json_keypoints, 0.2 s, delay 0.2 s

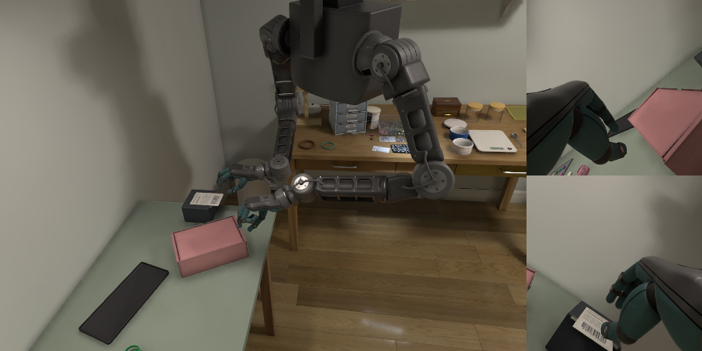R 372 -187 134, 56 -43 -71, 55 -45 70, 28, tips 15 25 124, 24 68 125, 6 68 125, -10 40 66. L 448 66 159, 53 -13 -84, -69 51 -51, 9, tips 15 -30 125, 16 -64 125, 6 -44 74, -10 -40 66. Base. Camera 876 829 925, -46 -69 -55, -80 60 -7
{"right": {"points": [304.7, -135.2, 219.3, 358.5, -176.1, 117.3, 384.9, -197.4, 150.9], "thumb": [14.6, 25.1, 124.1], "index": [24.0, 67.7, 125.4], "middle": [6.0, 68.0, 125.1], "ring": [-10.1, 39.9, 66.2]}, "left": {"points": [384.7, 81.4, 259.6, 437.8, 73.3, 151.4, 457.6, 58.8, 165.9], "thumb": [15.2, -30.2, 124.6], "index": [15.5, -63.9, 125.2], "middle": [6.4, -43.6, 74.0], "ring": [-10.0, -40.1, 65.8]}, "base": [0.0, 0.0, 0.000]}

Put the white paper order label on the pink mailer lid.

{"right": {"points": [314.3, -128.4, 180.7, 365.0, -179.5, 82.9, 383.1, -198.1, 108.8], "thumb": [15.7, 31.8, 123.3], "index": [23.4, 64.4, 124.8], "middle": [6.0, 65.1, 124.5], "ring": [-10.1, 40.4, 65.3]}, "left": {"points": [384.8, 81.7, 259.7, 438.0, 73.7, 151.5, 457.7, 59.2, 166.1], "thumb": [15.0, -30.3, 124.6], "index": [15.4, -63.7, 125.2], "middle": [6.3, -43.0, 73.3], "ring": [-9.9, -40.1, 65.9]}, "base": [0.1, -0.2, 0.000]}
